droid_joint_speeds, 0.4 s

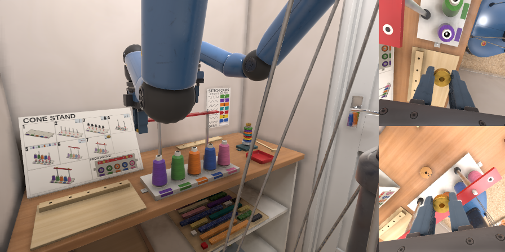R joints -10 33 80 0 -112 -140, 606 -124 310, 0 0 -100, -51 -86 0, 26. L joints -8 10 102 0 -112 101, 485 156 248, 0 0 -100, -100 -4 0, 28. Torso joints 830. Base. Camera -149 357 424, 82 -51 -25, -52 -85 0

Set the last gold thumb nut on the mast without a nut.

[-0.01, 0.01, -0.03, -0.01, 0.01, 0.01, 1.00, 0.02, 0.00, -0.01, 0.01, 0.01, -0.01, 1.00, 0.000, -0.073, -0.135, 0.001]
